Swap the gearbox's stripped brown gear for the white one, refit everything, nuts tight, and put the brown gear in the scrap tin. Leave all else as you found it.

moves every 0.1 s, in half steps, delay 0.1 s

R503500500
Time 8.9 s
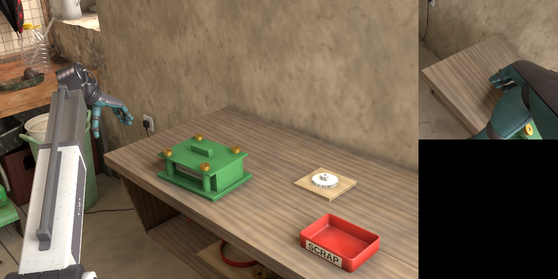C525 R408645596500600499560500580093t515490622i521603619m504605623r487605619l472601598e398604549

R503496500
R503490500e499492502
R503480500e499482502
R502470501e499470502
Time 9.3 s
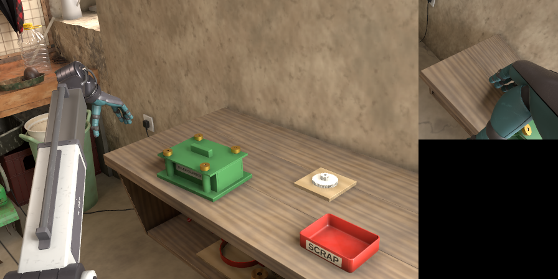C525 R408644596501600499560500580093t515490622i521603619m504605623r487605619l472601598e398603549

R502462501e499462502
R503456500e499456502
R503448500e497450500
R503450500e499452502
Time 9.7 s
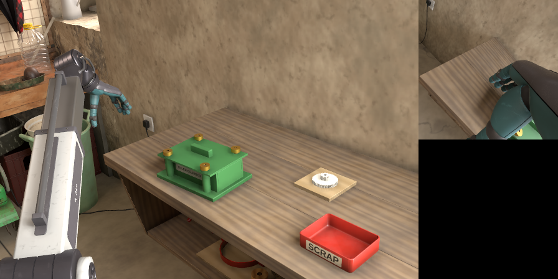C525 R408636596501600500560500580093t515490622i521603619m504605623r487605619l472601598e398595549

R503452500e499454502
R503454500e500454500
R503456500e499456502
R503456500e499458502
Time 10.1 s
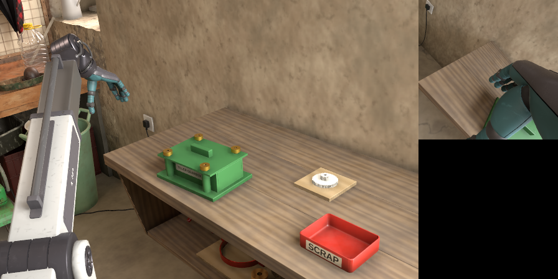C525 R408624596501600499560500580093t515490622i521603619m504605623r487605619l472601598e398584549

R503456500e499458502
R503456500e499458502
R503456500e499458502
R503454500e499454502
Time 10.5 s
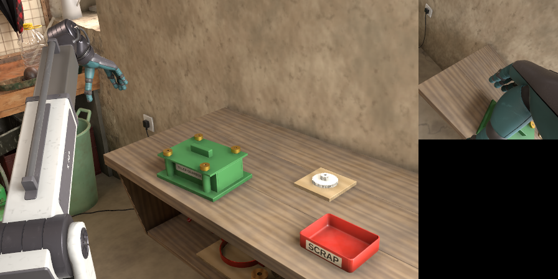C525 R408614596501600500560500580093t515490622i521603619m504605623r487605619l472601598e398574549

R503454500e499454502
R502456501e499456502
R502454501e497454503
R504454501e499454502
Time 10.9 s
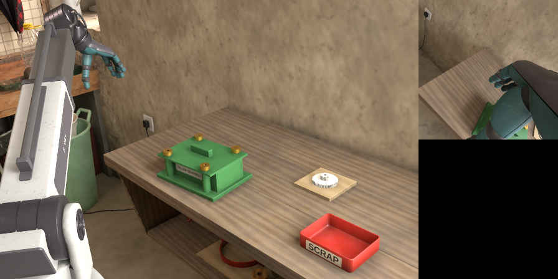C525 R408604596501600499560500580093t515490622i521603619m504605623r487605619l472601598e398564549

R504456501e500458503
R503456500e499458502
R503456500e497456500
R503456500e499458502
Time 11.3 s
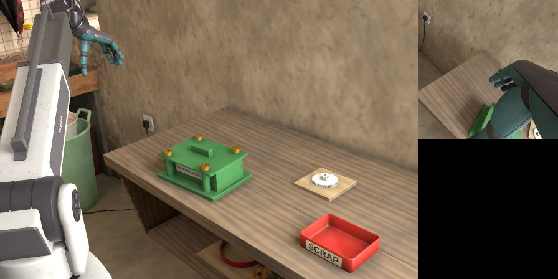C525 R408594596501600500560500580093t515490622i521603619m504605623r487605619l472601598e398555549

R503460500e500460500
R503468500e498466499
R503476500e498474499
R504486501
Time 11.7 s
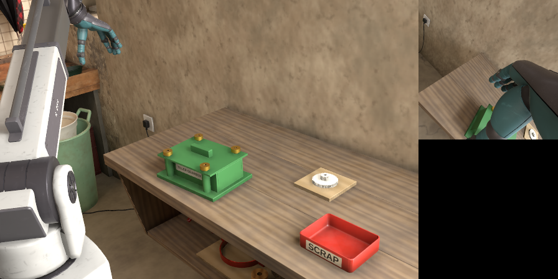C525 R408586596501600500560500580093t515490622i521603619m504605623r487605619l472601598e398546549

hold
R503498500
hold
hold
hold
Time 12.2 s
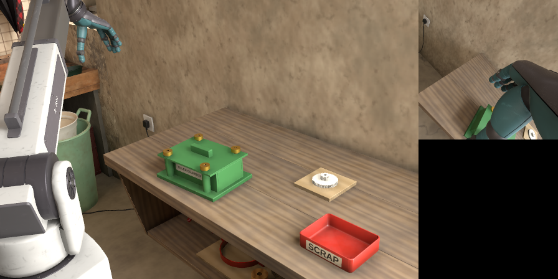C525 R408586596501600500560500580093t515490622i521603619m504605623r487605619l472601598e398544549

B499505500
B496516500
B493528500
B491536500
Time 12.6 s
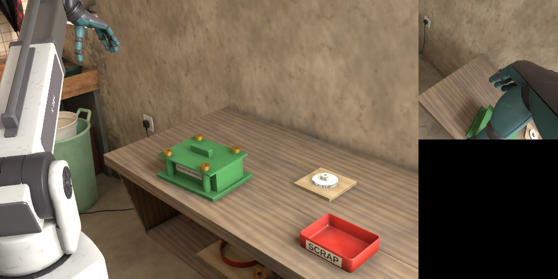C525 R405585598500600500560500580093t515490622i521603619m504605623r487605619l472601598e395544550

B490539500
B491538500
B492532500
B494523500
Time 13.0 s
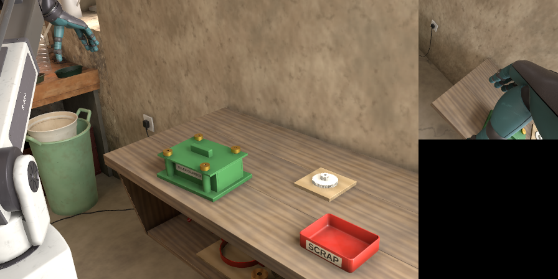C525 R389586604501600499560500580093t515490622i521603619m504605623r487605619l472601598e379544557

B497511500
hold
hold
hold
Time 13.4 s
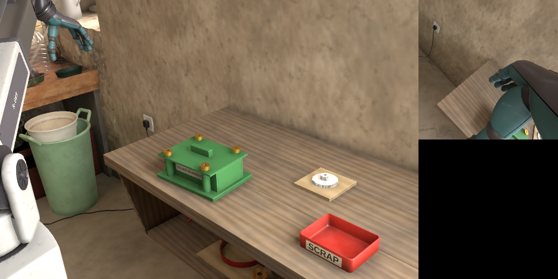C525 R385585606500600500560500580093t515490622i521603619m504605623r487605619l472601598e374544559

hold
hold
hold
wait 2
Ri501500500r500495501l500499500
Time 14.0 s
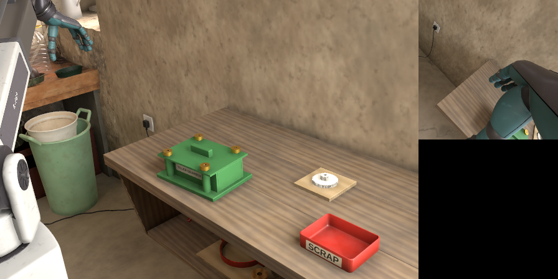C525 R384585607501600500560500580093t515490622i521603619m504605623r487605619l472601598e374544559

Rm501500500r500474502l501486506
Ri502500500m502500500r501442488l504458504
Rm502500500r503435465l508440486
Rr504454461l509447469
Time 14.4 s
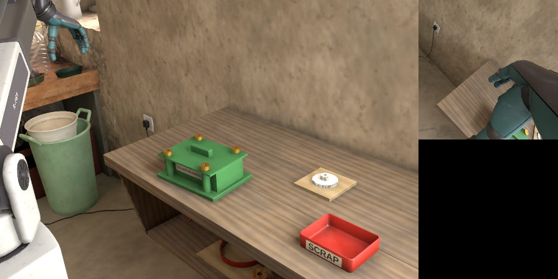C525 R384585607501600500560500580093t515490622i523603619m505605623r487565618l473575606e374544559

Rr503480468l507470469
Rr501495489
Rr500499497
R511506496500506500500t500503500i500498501m500497500r500499496l501499497
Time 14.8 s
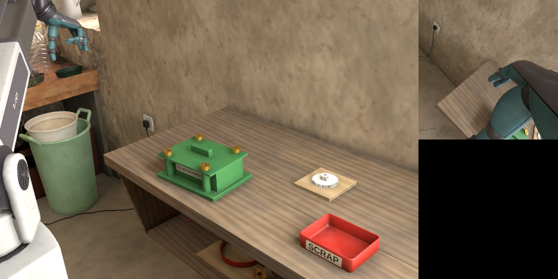C525 R384585607501600500560500580093t515490622i523603619m506605623r491532582l481533573e374544559

R529520490502520501500t500507500i500494502m500493500
R551536483502536501500t500510500i500491503m500490500
R569552474500550500500t500511500i500490503m500489500
R580560471500558500500t500511500i500490502m500489500r500500499l501500500
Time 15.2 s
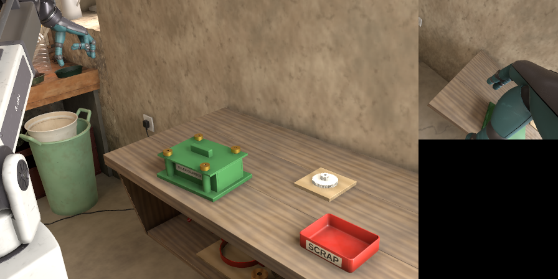C525 R390590604500600500571500570087t515496622i523598621m506599623r491531579l481532571e376548559

R584562469500562500500t500511500i500490501m500489500
R587562469500562500500t500510500i500489501m500489500
R587564469498562499500t500508500i500489500m500489500
R587566469497564500500t500506500i500495500m500495500
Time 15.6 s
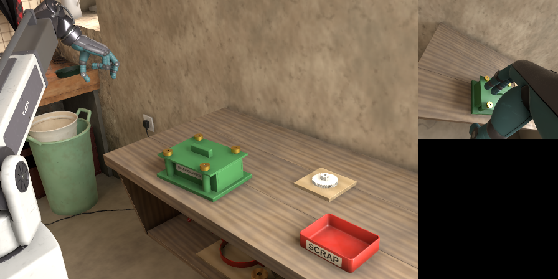C525 R410605597500600501596500526058t515510622i523584623m506584623r491531578l482532571e384560561

R585566470497564500500t500505500i500497500m500495500
R584562469498562499500t500506500i500497500m500496500
R585562467500564500500t500506499i500493500m500493499r500500498l501500499
R587564469500564500500t500496500i501500500m500499500r500500499l501500500
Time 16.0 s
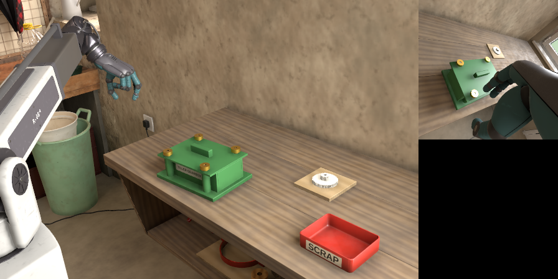C525 R428619590500600500598500478045t515517622i523578623m506577623r491531578l482532571e397572566

R585564470498562499500t500498500i500499500
R584566469497562500500t500498500i500499500m500501500l500500501
R581566469499562502500t501520495i499488498m500489497r500499497l501500499
R573566473500558500500t500501500i501500500m501500500r500499500l500500501
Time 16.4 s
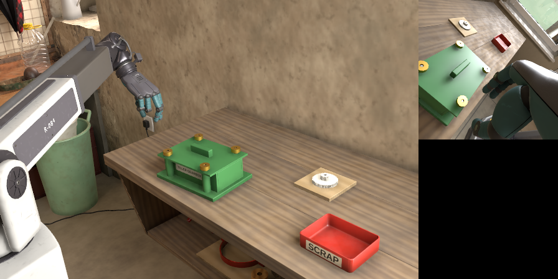C525 R446634583500600500576500435044t515517622i523575623m506576623r491531578l482532570e415584572

R555564478500550500500t500502500i500501500m500501500r500499500
R534554487500536500500t499492502i500506501m500506502r500500501
R515536494498520499500i500503500
R506516500
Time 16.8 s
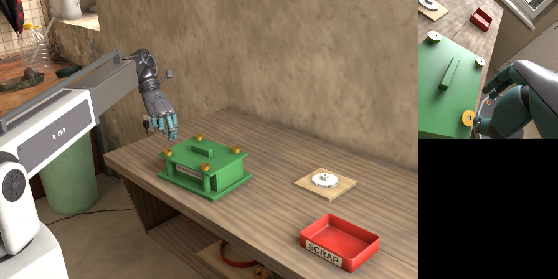C525 R456647579500600500551500414040t515521622i523575623m506575623r491531578l481532571e431596576

R500506500
R500502500502500501500
hold
R503498500
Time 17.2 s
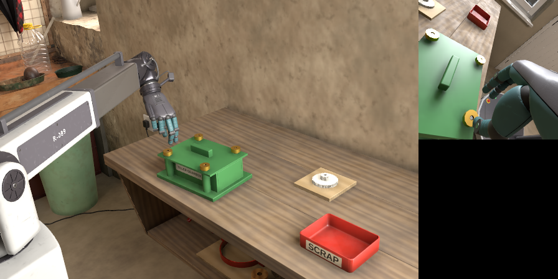C525 R456648579500600500549500413042t515519622i524576623m506576623r491531579l482532571e432598577

hold
hold
R504498498
hold
hold
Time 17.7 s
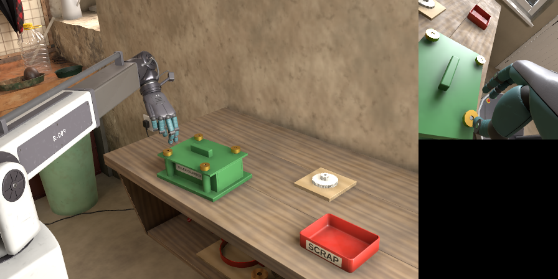C525 R456648579500600500549500413042t515519622i524576623m506576623r491531579l482532571e432597577

hold
R496520505
R491538508
R489540507
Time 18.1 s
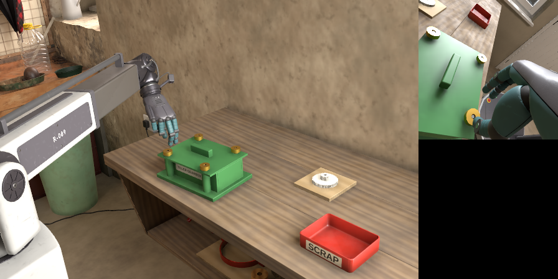C525 R455651579500600500549500413042t515519622i524576623m506576623r491531579l482532571e432599577

R492532504
R497518503
hold
hold
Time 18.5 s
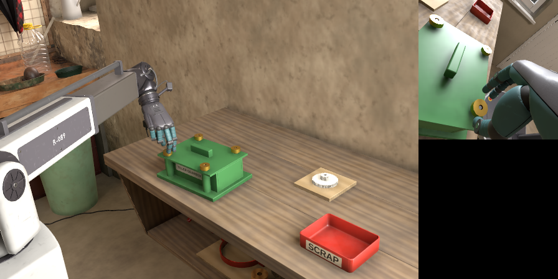C525 R454657580500600500549500413042t515519622i524576623m506576623r491531579l482532571e430605578

hold
R501518498t500505500i500497500m500495499
R501532498t500508500i500494500m500492499
R501524498t500511500i500491500m500489500
Rt500505500i500490500m500495500
